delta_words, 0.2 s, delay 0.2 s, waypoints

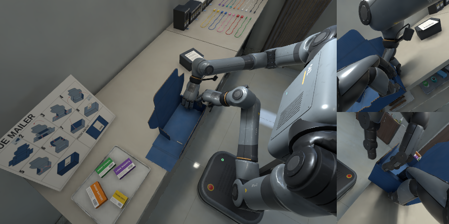R 102 747 534, 0 100 -1, -50 -1 -86, 4, tips 17 40 122, 25 60 123, 6 61 123, -14 61 121. L 171 676 491, -11 98 15, 82 17 -54, 23, tips 17 -28 124, 25 -65 125, 6 -71 129, -14 -66 121. Base. Camera 1565, -3 84 55, 100 4 0

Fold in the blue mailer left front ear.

R right 6 down 3 near 2 tipaway 1 close 4t503523490i499488496m500492497r500497499 L left 30 up 23 near 27 tipnear 1 cw 9 tipright 1 close 2t500500500i500500500m500504497r500500500 B500500501
